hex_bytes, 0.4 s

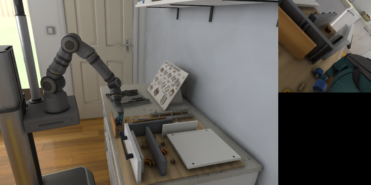R -95 563 964, 0 100 0, 25 0 -97, 13, tips 13 22 104, 12 57 105, 5 37 55. Base. Camera 627, 1 37 93, 100 -2 0

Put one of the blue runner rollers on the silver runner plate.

81B7098038008017E4FFF80080080080080080080080D7ED800800800
